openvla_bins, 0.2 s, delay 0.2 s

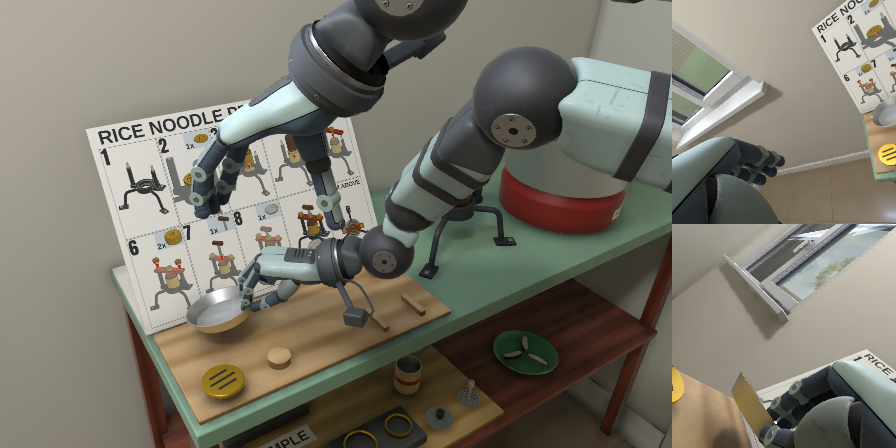R -115 108 804, -56 67 48, -82 -53 -22, 0, tips 13 34 103, 19 45 105, 4 44 105, -8 34 49. L -48 -13 461, -2 86 51, 95 18 -27, 81, tips 13 10 103, 18 -89 104, 3 -89 105, -11 -90 102. Base. Camera 582, 2 -86 -52

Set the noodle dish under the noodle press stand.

165 122 132 130 145 141 0 128 129 127 128 128 128 128 127 127 128 129 127 128 128 128 128 128 128 255 128 128 128 128 128 128 128 128 128 128 128 128 128 128 128
